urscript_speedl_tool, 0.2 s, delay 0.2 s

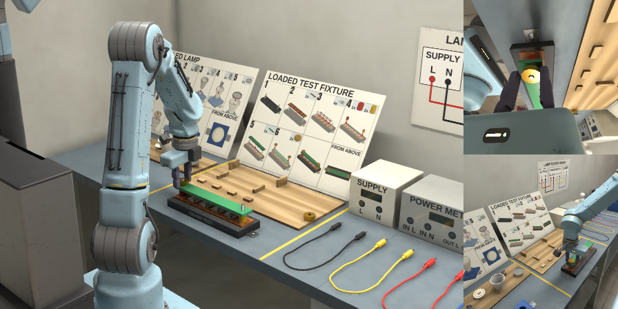R -127 664 1509, 0 100 0, 59 0 80, 34. Camera 736, 0 37 93, 100 1 0

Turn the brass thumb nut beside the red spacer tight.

speedl(in_tool([0.000, 0.004, -0.044, 0.00, 0.00, 0.00]), a=5)
rq_move(135)
